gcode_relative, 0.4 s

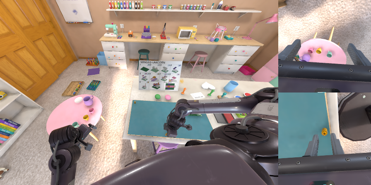R 257 -301 63, 0 0 -100, -86 51 0, 28. L 395 186 157, 27 -3 -96, -56 81 -18, 110. Base. Head -22 48. Camera 126 -31 731, 62 -25 -74, -38 -93 0

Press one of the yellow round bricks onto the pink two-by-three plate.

T1 G91 G1 X0.2 Y-0.7 Z-27.5
